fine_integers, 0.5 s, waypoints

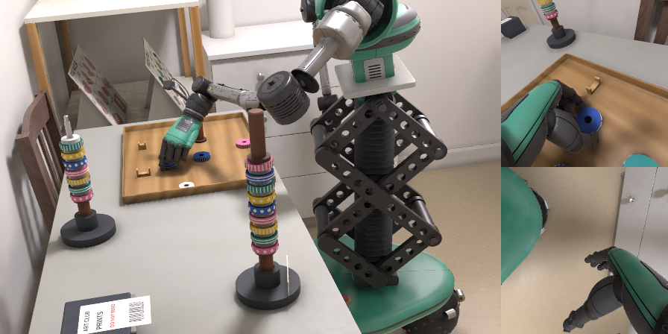R 7 -357 518, -69 16 -70, 60 -42 -68, 96, tips 15 -12 123, 21 106 124, 4 106 125, -13 107 122, -28 104 102. L 550 197 779, 35 -13 -93, -34 -94 0, 27, tips 15 -17 125, 15 -75 126, 6 -43 74, -10 -40 66, -21 -39 60. Base. Camera 243 1763 1460, 5 -91 -41, -100 -2 -7
681,-35708,51810,-21451,-12677,7551,9600,1495,-1207,12305,2111,10568,12423,396,10635,12531,-1254,10672,12162,-2815,10437,10222,55027,19738,77899,29723,-5263,5679,2741,1546,-1652,12472,1525,-7454,12562,645,-4331,7415,-982,-4036,6585,-2126,-3891,5952,0,0,0

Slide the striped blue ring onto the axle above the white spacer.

711,-35697,51821,-21448,-12673,7560,9600,1492,-1200,12307,2112,10562,12425,393,10631,12533,-1256,10666,12164,-2816,10434,10224,55523,21664,84566,29746,-5261,5646,1128,1557,-2579,12368,1640,-6643,12458,646,-4339,6897,-979,-4036,6075,-2030,-3994,5490,-6,5,-3
